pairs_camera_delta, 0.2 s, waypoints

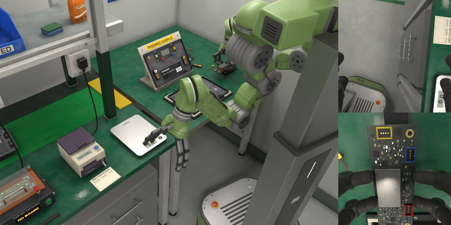R 315 -262 1737, -5 74 67, 69 51 -51, 44, tips 18 -31 133, 18 29 131, -18 30 130, -18 -30 131. L -15 138 1029, -34 83 44, -74 -53 41, 126, tips 18 74 147, 18 -74 147, -18 -74 147, -18 74 147. Base. Camera 1746, 3 -76 -65

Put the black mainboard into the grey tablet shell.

R: position x=-43 y=+19 z=-34 rotation rx=+0.8 ry=-0.5 rz=+0.6 grip=-15 thumb thumb_x=+0 thumb_y=+3 thumb_z=-1 index index_x=+0 index_y=-7 index_z=-3 middle middle_x=+0 middle_y=-7 middle_z=-3 ring ring_x=+0 ring_y=+10 ring_z=-4 | L: position x=+0 y=+0 z=+0 rotation rx=+0.1 ry=+0.0 rz=+0.0 | base forward=+0 left=+0 turn_left=+0.0
